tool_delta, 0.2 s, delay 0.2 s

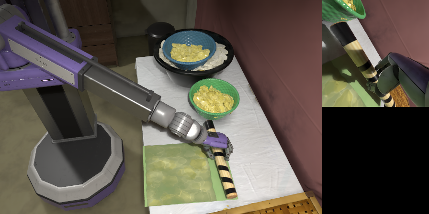R 207 860 492, 24 93 -29, 96 -17 23, 30, tips 18 23 122, 20 68 123, 4 67 123, -12 62 119, -28 62 108. Camera 920, -1 76 65, 100 2 0

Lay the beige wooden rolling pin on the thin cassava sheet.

R488401472500500500485t500533486i500477494m501489497r500497499l500500500
